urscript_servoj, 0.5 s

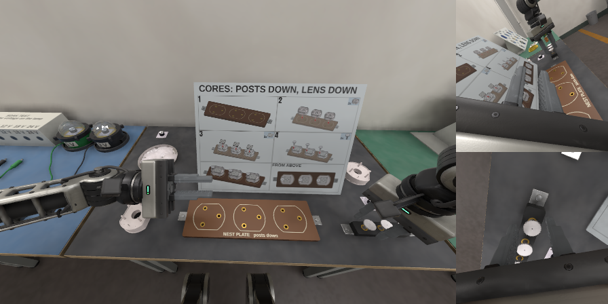R joints 84 98 -96 141 -99 82 -74, 248 -335 841, 0 0 -100, 88 48 0, 40. L joints 48 69 -79 130 -7 29 -161, 287 44 942, 0 -100 1, -70 0 -71, 20. Torso joints 339. Base. Head 0 46. Camera 121 0 1213, 70 0 -72, 0 -100 0
servoj([1.4627, 1.7048, -1.6693, 2.4691, -1.7286, 1.4304, -1.2940]) # right
rq_move(162) # right
servoj([0.8299, 1.2076, -1.3801, 2.2751, -0.1265, 0.5139, -2.8143]) # left
rq_move(210) # left
set_torso([0.339])
set_base([0.000, 0.000, 0.0000])
set_head([0.0009, 0.7986])

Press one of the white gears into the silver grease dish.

servoj([1.4609, 1.6998, -1.6705, 2.4715, -1.7352, 1.4342, -1.2857]) # right
rq_move(255) # right
